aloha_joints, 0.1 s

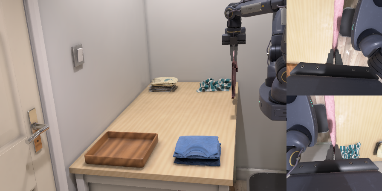R joints -83 -2 -51 111 -19 82 -53, 307 -144 298, 0 0 -100, 100 0 0, 5. L joints 0 -2 29 111 -17 81 -56, 307 148 299, 0 0 -100, -100 -1 0, 4. Torso joints 482. Base. Camera 257 1844 634, 29 -91 -28, -96 -28 -8
[0.000, -0.038, 0.514, 1.939, -0.293, 1.417, -0.981, 0.04, -1.447, -0.040, -0.891, 1.937, -0.325, 1.426, -0.932, 0.04, 0.482, 0.000, 0.000, 0.000]

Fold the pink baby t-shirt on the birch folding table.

[-0.040, -0.026, 0.555, 1.948, -0.280, 1.420, -0.899, 0.00, -1.492, -0.147, -0.907, 1.967, -0.401, 1.484, -0.889, 0.05, 0.481, 0.000, 0.000, 0.001]
